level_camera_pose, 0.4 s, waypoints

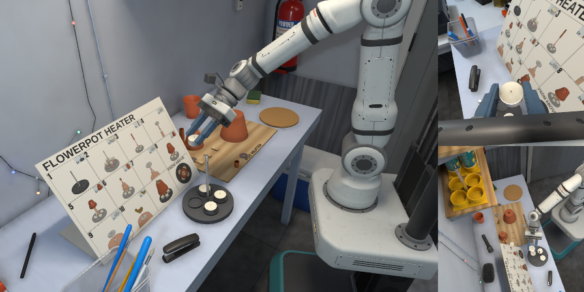R -68 474 727, -63 62 -47, -59 0 81, 36. Camera 1500, 0 57 82, 100 0 0
R483619432437562453441500581036

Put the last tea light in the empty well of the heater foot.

R482617418437561453441500580033
